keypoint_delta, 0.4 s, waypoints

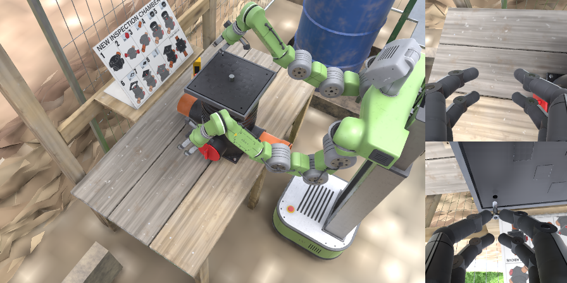R 36 1003 1172, -46 84 30, -59 -3 -81, 8, tips 18 -12 146, 18 12 147, -18 10 146, -18 -10 146. L -102 1159 759, -54 82 18, 45 10 89, 45, tips 19 30 147, 18 -31 146, -18 -31 147, -18 31 147. Base. Camera 1474, 0 83 55, 100 0 0

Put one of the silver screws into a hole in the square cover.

R500502500498500497504501504t500502499i500498499m500500500r500500500 L500500500502500504498499496t500499500i500500501m500500500r500500500 B500500500
